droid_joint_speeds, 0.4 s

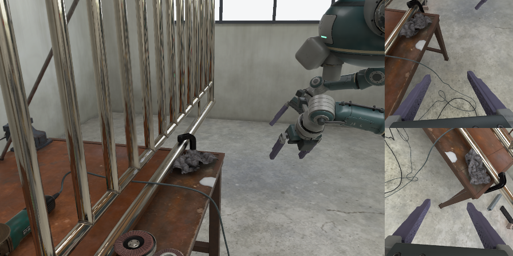R joints -40 -3 36 110 59 -55 81, 185 -292 907, 62 17 -77, 60 -73 32, 80. L joints -23 5 0 123 39 -85 108, 218 78 961, 19 -58 -79, -97 -25 -5, 80. Torso joints 738. Camera 397 1006 1379, 10 -93 -34, -99 -11 -1

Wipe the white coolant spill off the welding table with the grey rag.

[0.00, 0.00, 0.00, 0.00, 0.00, 0.00, 0.00, 0.00, 0.00, 0.00, 0.00, 0.00, 0.00, 0.00, 0.00, 0.00, -0.090]
